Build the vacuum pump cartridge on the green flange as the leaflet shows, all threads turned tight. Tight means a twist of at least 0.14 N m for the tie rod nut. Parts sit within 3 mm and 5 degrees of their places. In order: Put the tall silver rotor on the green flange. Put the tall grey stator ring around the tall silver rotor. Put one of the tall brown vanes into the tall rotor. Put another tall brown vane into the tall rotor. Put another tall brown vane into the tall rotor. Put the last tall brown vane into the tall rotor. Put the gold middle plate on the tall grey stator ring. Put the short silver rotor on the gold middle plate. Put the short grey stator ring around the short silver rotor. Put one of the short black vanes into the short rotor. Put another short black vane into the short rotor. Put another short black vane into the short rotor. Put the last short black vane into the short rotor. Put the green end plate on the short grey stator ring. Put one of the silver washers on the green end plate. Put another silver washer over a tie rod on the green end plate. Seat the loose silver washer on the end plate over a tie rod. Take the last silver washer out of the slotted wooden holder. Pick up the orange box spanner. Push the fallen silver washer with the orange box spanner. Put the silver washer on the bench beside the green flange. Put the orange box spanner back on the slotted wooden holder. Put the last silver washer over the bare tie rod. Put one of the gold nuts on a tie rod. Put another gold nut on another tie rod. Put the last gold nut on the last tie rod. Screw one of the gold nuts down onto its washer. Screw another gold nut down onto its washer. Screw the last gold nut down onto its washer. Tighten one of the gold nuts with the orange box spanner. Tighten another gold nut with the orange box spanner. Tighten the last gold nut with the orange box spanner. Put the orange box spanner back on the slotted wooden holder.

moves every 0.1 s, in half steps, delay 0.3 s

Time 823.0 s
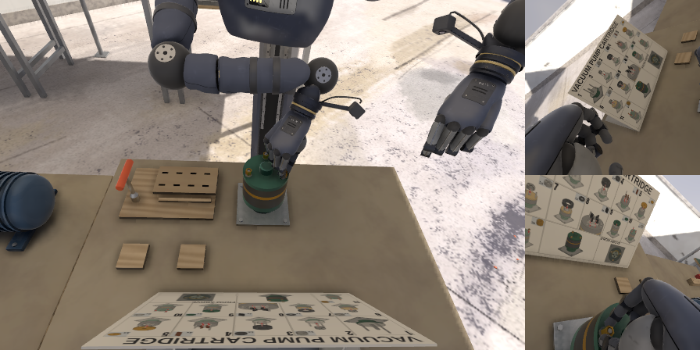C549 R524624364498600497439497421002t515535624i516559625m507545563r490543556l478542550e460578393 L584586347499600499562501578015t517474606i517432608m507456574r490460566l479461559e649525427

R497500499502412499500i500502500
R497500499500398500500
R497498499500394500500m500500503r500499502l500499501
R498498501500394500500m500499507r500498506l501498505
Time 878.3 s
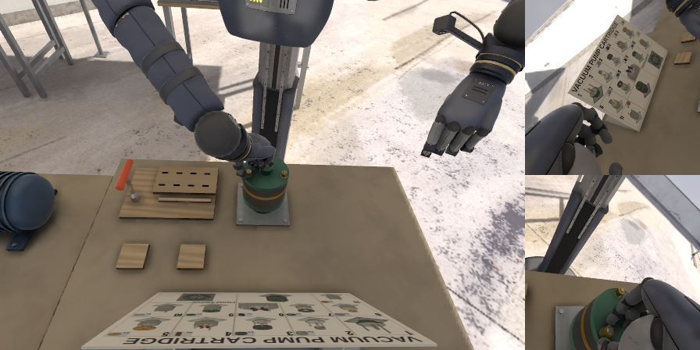C549 R502624364502600503556497583008t515531624i515564625m506544574r490540566l479539560e443535385 L584586347499600499562501578015t517474606i517432608m507456574r490460566l479461559e649525427

R501498502500508500500t500505500i501494500e485508503
R498500501500522500500t500505500i500499500e468514507
R498502501500544500500t501503499i501495499e444520514
R498500501500572500500t502510496i502489496m500500498r500501498l500501498e423508526
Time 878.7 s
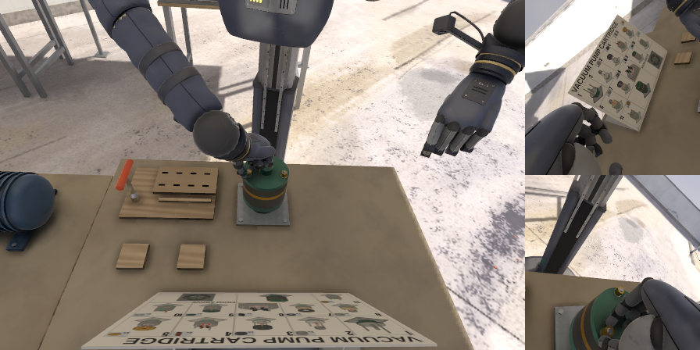C549 R502624363502600502560497580002t515535625i515560626m506544574r490540566l479539560e440536385 L584586346499600499562501578015t517474606i517432608m507456574r490460566l479461559e649525427

R500500500500596500500t503515494i503483494m500500497r500500497l501500497
R500500500500606500500t503517494i503483493m500500497r500500497l501501497
R500498500499608498500t502516494m500500497r500500497l501501497
R503498501499606498500i502483493m500500497r500500497
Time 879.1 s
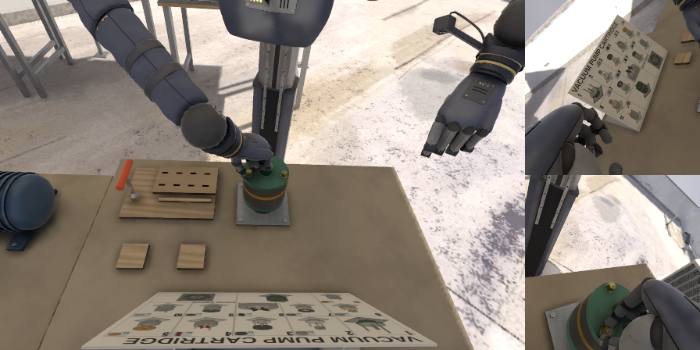C549 R502624364502600502587497550001t515536624i516559626m506544573r490540565l478539559e426537390 L584586346499600500562501578015t517474606i517432608m507456574r490460566l479461559e649525426

R503498501499600498500t503516494m500500497r500500497l500500498
R502498499500580500500i502485494m500500497r500500497l500500498e582416493
R501498497498560501500e551460497
R499498498499550503500m500500497r500501497l500501498e534480496
